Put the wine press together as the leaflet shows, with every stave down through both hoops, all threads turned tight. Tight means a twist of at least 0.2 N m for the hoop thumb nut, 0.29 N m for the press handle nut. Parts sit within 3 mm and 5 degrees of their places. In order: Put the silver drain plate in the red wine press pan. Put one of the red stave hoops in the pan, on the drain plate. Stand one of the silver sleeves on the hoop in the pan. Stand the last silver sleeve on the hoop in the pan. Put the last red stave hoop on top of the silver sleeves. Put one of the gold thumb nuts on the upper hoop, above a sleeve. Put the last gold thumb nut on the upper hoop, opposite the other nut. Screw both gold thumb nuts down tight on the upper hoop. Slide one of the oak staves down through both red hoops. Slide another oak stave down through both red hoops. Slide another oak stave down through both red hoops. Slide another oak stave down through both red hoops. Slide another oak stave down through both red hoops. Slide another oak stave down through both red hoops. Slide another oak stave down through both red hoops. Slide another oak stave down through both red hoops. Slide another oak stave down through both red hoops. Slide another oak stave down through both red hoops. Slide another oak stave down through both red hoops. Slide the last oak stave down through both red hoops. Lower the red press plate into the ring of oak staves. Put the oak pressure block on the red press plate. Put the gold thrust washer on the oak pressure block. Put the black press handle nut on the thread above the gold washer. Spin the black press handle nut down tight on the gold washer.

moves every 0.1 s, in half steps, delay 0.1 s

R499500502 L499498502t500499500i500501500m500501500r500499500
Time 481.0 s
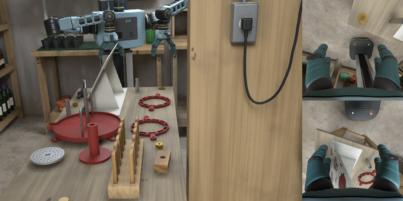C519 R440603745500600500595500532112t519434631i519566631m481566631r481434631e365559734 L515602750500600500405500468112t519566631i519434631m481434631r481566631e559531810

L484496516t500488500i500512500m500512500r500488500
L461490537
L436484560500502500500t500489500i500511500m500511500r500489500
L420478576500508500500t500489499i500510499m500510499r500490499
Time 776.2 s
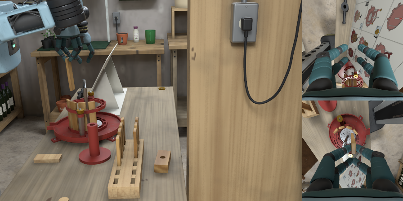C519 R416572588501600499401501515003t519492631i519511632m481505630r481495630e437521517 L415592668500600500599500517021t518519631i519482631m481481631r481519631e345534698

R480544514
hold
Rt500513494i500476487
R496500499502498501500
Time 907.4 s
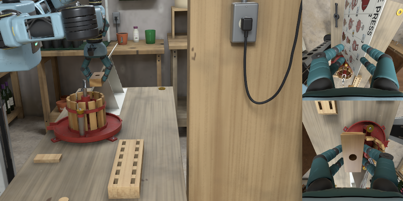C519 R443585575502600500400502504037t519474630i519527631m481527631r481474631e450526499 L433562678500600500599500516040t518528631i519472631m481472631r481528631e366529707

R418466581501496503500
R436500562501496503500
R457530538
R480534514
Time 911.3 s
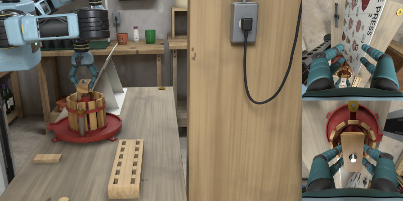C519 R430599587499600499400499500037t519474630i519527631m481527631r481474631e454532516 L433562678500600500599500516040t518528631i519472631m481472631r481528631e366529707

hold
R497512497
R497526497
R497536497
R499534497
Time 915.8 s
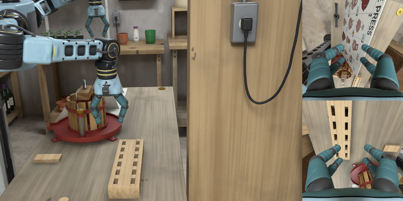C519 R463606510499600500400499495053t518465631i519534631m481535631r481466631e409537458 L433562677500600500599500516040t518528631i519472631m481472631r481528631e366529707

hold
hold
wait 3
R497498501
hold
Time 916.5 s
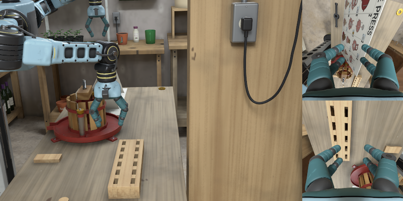C519 R463607510500600500400500495053t518465631i519534631m481535631r481466631e409537458 L433562677500600500599500516040t518528631i519472631m481472631r481528631e366529707

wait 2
B500500499
B502505492
B504512479
B507521464
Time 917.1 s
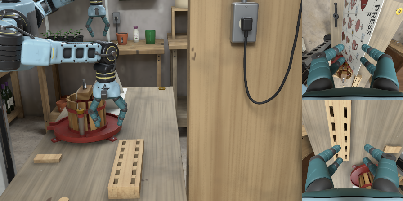C519 R461607509500600500400500498053t518465631i519534631m481535631r481466631e406537459 L436561677500600501599499513040t518528631i519472631m481472631r481528631e370529709

R500498506 B510529450
B513535439
B515539432
B516541428
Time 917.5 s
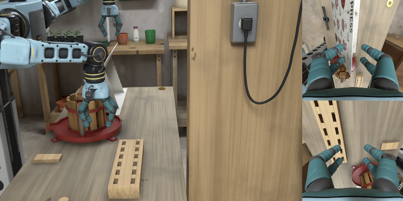C519 R451607508500600500401500515053t518465631i519534631m481535631r481466631e388537467 L455562678500600500600500496040t518528631i519472631m481472631r481528631e395529720

B516542427
B516540429
B514536436
B512531446
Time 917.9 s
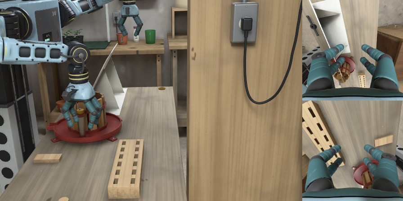C519 R439607508500600500406500535053t518465631i519534631m481535631r481466631e369537481 L478562674500600500597500476040t518528631i519472631m481472631r481528631e428529727

B509524458
B505516472
B502507487
hold
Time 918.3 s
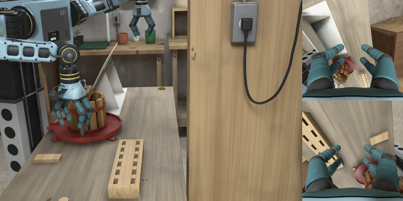C519 R434607509500600500410500543053t518465631i519534631m481535631r481466631e361537489 L488562670500600500594500467040t518528631i519472631m481472631r481528631e443529728

hold
hold
hold
hold
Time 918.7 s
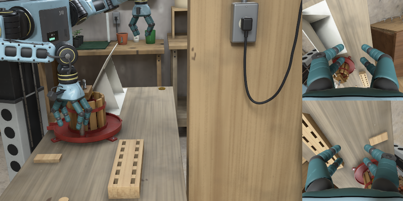C519 R434607509500600500410500543053t518465631i519534631m481535631r481466631e361537488 L487562670500600500594500467040t518528631i519472631m481472631r481528631e443529728

hold
hold
hold
Lt500501501i500498501m500498501r500502501
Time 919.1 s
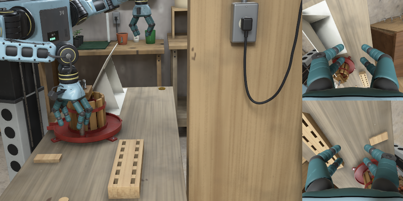C519 R434607509500600500410500543053t518465631i519534631m481535631r481466631e361537488 L487562670500600500594500467040t518528631i519472631m481472631r481528631e443529728

Lt500510502i500490502m500490502r500510502
Lt500523503i500476503m500477503r500524503
Lt500532500i500467501m500467501r500533501
Lt500528498i500470498m500470498r500530498
Lt500518497
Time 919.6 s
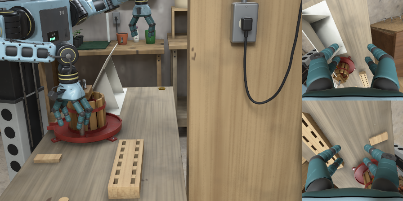C519 R434607509500600500410500543053t518465631i519534631m481535631r481466631e361537488 L487562670500600500594500467089t518554634i519448634m481448634r481552634e443529728

hold
hold
hold
L507520524500490500500t500489500i500510500m500510500r500490500
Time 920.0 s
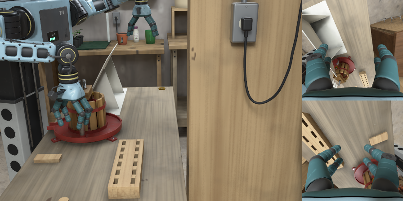C519 R434607509500600500410500543053t518465631i519534631m481535631r481466631e361537488 L487562670500600500594500467112t518566631i519435631m481435631r481565631e443529728

L517544548500480500500t500488500i500512500m500512500r500488500
L528566571500468500500i500512500m500511500r500489500
L532576583500462500500t500491499i500511499m500510499r500490499
L533580586501458498500t500490500i500511500m500511500r500490500
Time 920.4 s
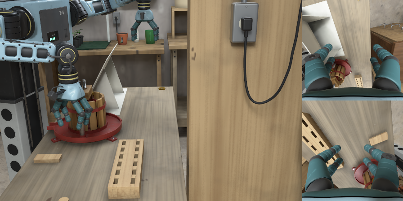C519 R434607509500600500410500543053t518465631i519534631m481535631r481466631e361537488 L492571680500600500599500483090t518553631i519448631m481447631r481553631e437534731

L532578583501456498500t500489497i500511494m500511496r500489496
L530574578501454498500t500489490i500512488m500512490r500488490
L528570576503454499500t500486484i500517482m500515484r500486485
L528570576503454499500t500485484i500515485m500515484r500485484
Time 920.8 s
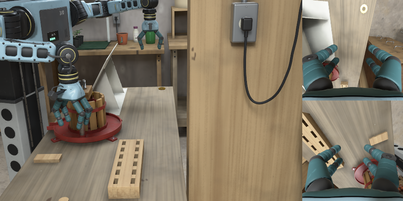C519 R434607509500600500410500543053t518465631i519534631m481535631r481466631e361537488 L498585694500600499599500511059t518538623i519463622m481462624r481539624e432538733

L529568574503454499500t500488488i500511489m500512487r500488487
L527570573501454498500t500496498i500507498m500507497r500492497
L528574571501454498500t500498497i500502497m500502496r500497496
L529580574501454498500t500495498i500507497m500508497r500492497
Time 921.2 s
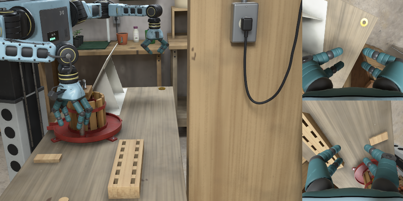C519 R434607509500600500410500543053t518465631i519534631m481535631r481466631e361537488 L503598707499600499593501538038t519528614i519474613m481473614r481527614e431538733

L529586574501456498500t500487492i500517489m500518489r500482489
L529592574501456496500t500498499i500502498m500503498r500497498
L527594573503460497500t500504501i500495501m500495501r500505501
L522590559503468497500r500510503
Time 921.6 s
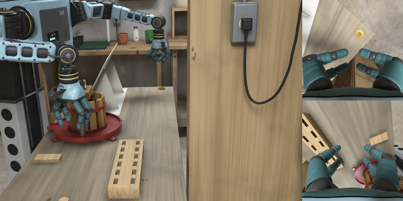C519 R434607509500600500410500543053t518465631i519534631m481535631r481466631e361537488 L508614720499600499579501561026t519522610i519481608m481481609r481519609e436538732

L515580541501478498500t500504501i500493502m500493502
L507552522501488496500
L503524510501494496500
Lr500501500
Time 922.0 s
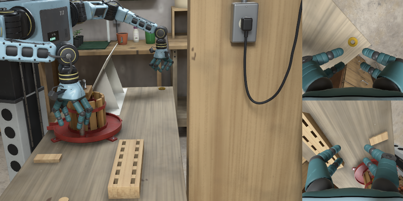C519 R434607509500600500410500543053t518465631i519534631m481535631r481466631e361537488 L511625726500600500573500569036t519526611i519474610m481474611r481526611e441538729

hold
hold
hold
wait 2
L499498497
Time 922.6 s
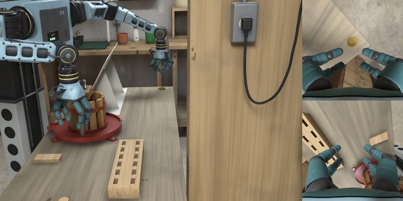C519 R434607509500600500410500543053t518465631i519534631m481535631r481466631e361537488 L511625726500600500572500569036t519526611i519474610m481474611r481526611e441538729

hold
hold
hold
L498520499
L498544499
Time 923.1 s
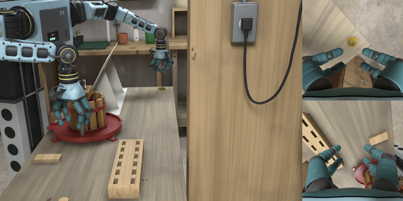C519 R434607509500600500410500543053t518465631i519534631m481535631r481466631e361537488 L511626726500600500572500569036t519526611i519474610m481474611r481526611e441538729

L497560501
L497564501
L497564501
L498558499
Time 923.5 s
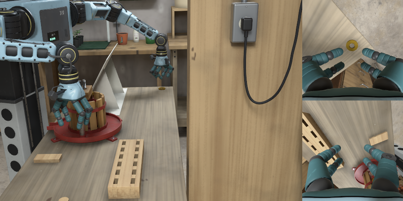C519 R434607509500600500410500543053t518465631i519534631m481535631r481466631e361537488 L511638726500600500572500569036t519526611i519474610m481474611r481526611e447540726

L498538499
L498518499
hold
hold
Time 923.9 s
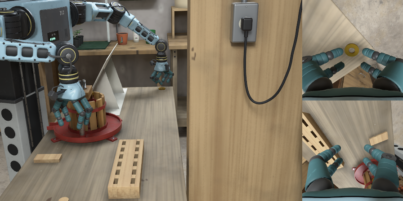C519 R434607509500600500410500543053t518465631i519534631m481535631r481466631e361537488 L511643726500600500572500569036t519526611i519474610m481474611r481526611e449542724

hold
L496518499
L494538498
L496552501
L496548501
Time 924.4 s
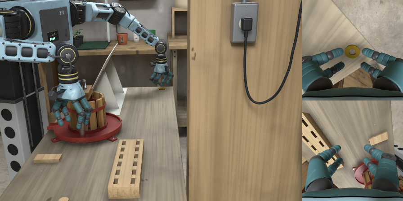C519 R434607509500600500410500543053t518465631i519534631m481535631r481466631e361537488 L510647726500600500572500569036t519526611i519474610m481474611r481526611e452544722

L497532501500500500500
hold
Lt500496499i500504499m500504499r500496499
hold
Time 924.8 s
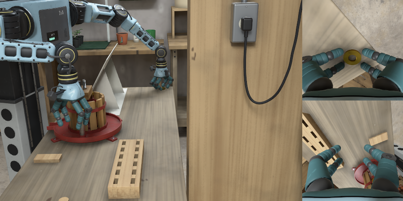C519 R433607508500600500410500543053t518465631i519534631m481535631r481466631e361537488 L511651726501600500572499569035t519526610i519474610m481474610r481526610e453546720

Lt500496499i500504499m500504499
Lt500495500i500505500m500505500r500495500
Lr500495500
Lt500496501i500504501m500504501
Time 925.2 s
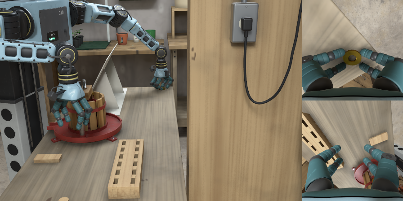C519 R434607509500600500410500543053t518465631i519534631m481535631r481466631e362537488 L511651726501600500572500569025t519521608i519479608m481479608r481522609e453546720

Lt500496501i500504501m500504501r500496501
Lt500496501i500504501m500504501r500496501
Lt500501501i500499501m500499501r500496501
Lt500500499i500501499m500501499r500499499
Lt500497499i500504498m500504498r500496498
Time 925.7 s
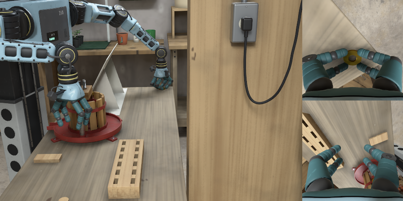C519 R434607508500600500410500543053t518465631i519534631m481535631r481466631e362537488 L511651725500600500572500569018t519517609i519483608m481482609r481517609e453546720

Lt500497499
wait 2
L496492499
L493474491499504502500
L483454469500512500500
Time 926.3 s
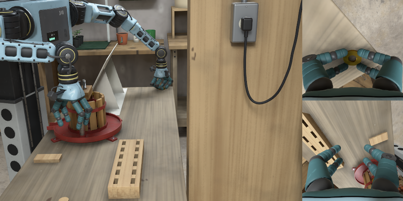C519 R434607509500600500410500543053t518465631i519534631m481535631r481466631e361537488 L510651725500600500572500569017t519516608i519483608m481483608r481517608e452545721

L471440443500524500500
L461432418500534500500m500504498
L457428404500538500500
L459424399500542500500
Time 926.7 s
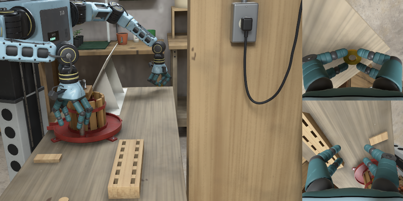C519 R434607509500600500410500543053t518465631i519534631m481535631r481466631e361537488 L506641715500600500582500557017t519516609i519483608m481483609r481516609e444540728

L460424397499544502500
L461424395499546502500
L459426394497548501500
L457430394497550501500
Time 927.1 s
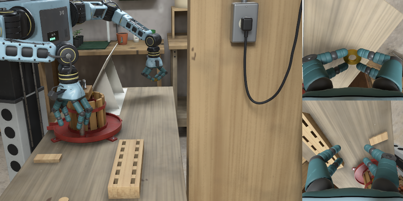C519 R434607509500600500410500543053t518465631i519534631m481535631r481466631e361537488 L499627697501600501594499533017t519516609i519483608m481483609r481516609e438538731

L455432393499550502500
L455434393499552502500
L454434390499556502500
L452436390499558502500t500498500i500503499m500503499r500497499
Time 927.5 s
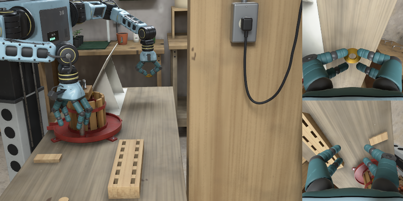C519 R434607509500600500410500543053t518465631i519534631m481535631r481466631e361537488 L491615678501600500600499503013t519515608i519485607m481485607r481514608e440537730

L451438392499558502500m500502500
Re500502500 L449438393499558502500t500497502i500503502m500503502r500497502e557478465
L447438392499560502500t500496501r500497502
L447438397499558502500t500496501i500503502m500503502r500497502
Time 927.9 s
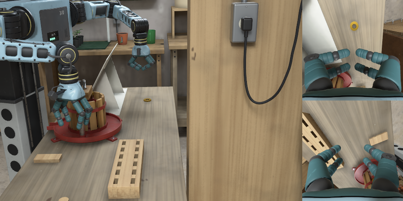C519 R434607509500600500410500543053t518465631i519534631m481535631r481466631e361537488 L483604658501600500595499467008t519512609i519488607m481488608r481512608e450534724

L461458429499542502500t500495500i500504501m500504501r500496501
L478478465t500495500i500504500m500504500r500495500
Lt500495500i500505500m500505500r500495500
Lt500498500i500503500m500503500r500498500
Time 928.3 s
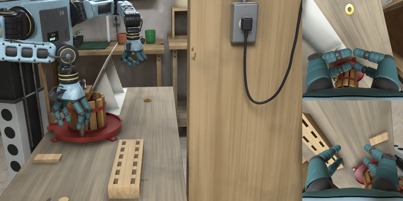C519 R434607508500600500410500543053t518465631i519534631m481535631r481466631e361538488 L477598647500600501585500447000t519507609i519492609m481492609r481507609e455532719

L499500504500498500500t500499499i500502499m500502499r500498499
L506510519500476500500t500502499i500499499m500499499r500501499
L517524542500444500500t500511501i500491501m500490501r500510501
L527536562500414500500t500517502i500483502m500483502r500518502
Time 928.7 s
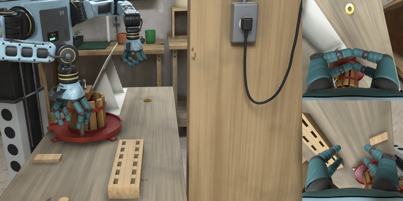C519 R434607509500600500410500543053t518465631i519534631m481535631r481466631e361538488 L478599648500600501589500454000t519507609i519492609m481492609r481507609e453533721

L530540572500398500500t500518502i500482502m500482502r500518502
L528540571500390500500
L527538567500388500500
L527538562500388500500r500503499
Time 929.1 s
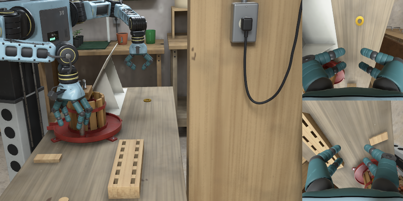C519 R434607509500600500410500543053t518465631i519534631m481535631r481466631e361538488 L483606660499600500599501515034t519525611i519475611m481475611r481524611e446536727

L526540560501388498500
L526548560501388498500
L524558559501388498500
L519570549500404500500
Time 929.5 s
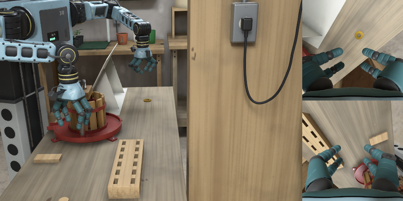C519 R434607509500600500410500543053t518465631i519534631m481535631r481466631e361538488 L488614671500600499566501575037t519526611i519473611m481473611r481526611e442538729

L512576532500426500500
L504560514501456498500
L501532504501480498500
L497510501501494498500
